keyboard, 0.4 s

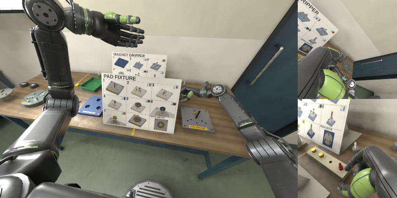R 208 461 488, -67 73 -9, -19 -6 98, 17, tips 16 24 124, 15 69 126, 7 44 73, -10 41 65, -22 40 59. L -32 55 387, 99 7 -8, -4 -42 -91, 96, tips 15 12 123, 21 -106 124, 4 -106 125, -13 -107 122, -28 -104 102. Base. Head 10 44. Camera 1430, 0 69 72, 100 0 0

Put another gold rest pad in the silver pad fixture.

R> a74 r1 w40 k1 e4 j3 ring 0 -1 1 little 0 -1 1 L> a1
